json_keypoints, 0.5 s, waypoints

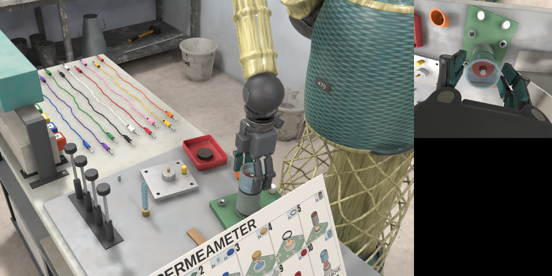R 546 158 162, 0 0 -100, 7 100 0, 74. Base. Camera 1047 772 840, -41 -69 -59, -87 49 4
{"arm": {"points": [545.8, 158.2, 281.6, 543.1, 110.8, 161.7, 549.3, 204.9, 161.5]}, "base": [0.0, 0.0, 0.000]}

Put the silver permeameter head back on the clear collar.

{"arm": {"points": [545.8, 158.1, 305.4, 543.3, 110.9, 185.5, 549.5, 204.7, 185.3]}, "base": [0.1, 0.0, 0.000]}
